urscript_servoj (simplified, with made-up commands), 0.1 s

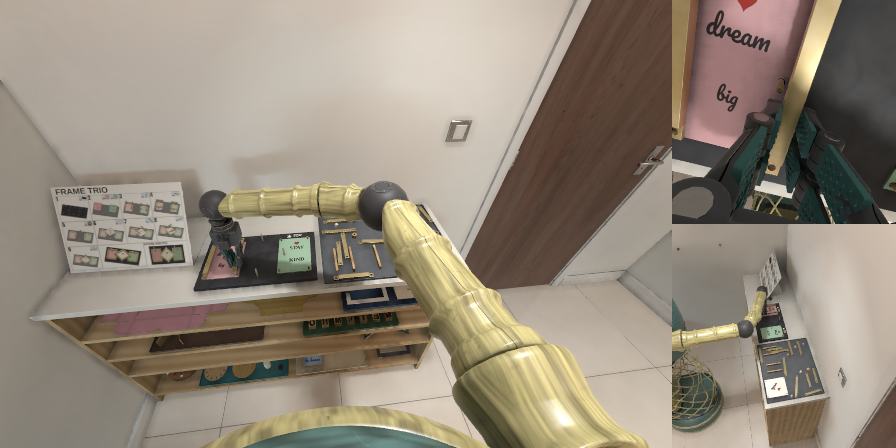R joints 86 1 81 71 89 80 -107, 778 243 58, 0 0 -100, -3 -100 0, 15. Torso joints 718. Base. Head -9 40. Camera 134 -13 725, 75 -11 -65, -15 -99 0
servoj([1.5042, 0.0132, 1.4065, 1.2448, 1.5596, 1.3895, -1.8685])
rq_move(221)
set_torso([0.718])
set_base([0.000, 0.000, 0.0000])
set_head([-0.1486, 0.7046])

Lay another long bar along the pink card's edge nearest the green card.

servoj([1.5009, 0.0121, 1.4042, 1.2416, 1.5578, 1.3865, -1.8700])
rq_move(255)
set_base([0.000, 0.000, 0.0001])
set_head([-0.1473, 0.7044])
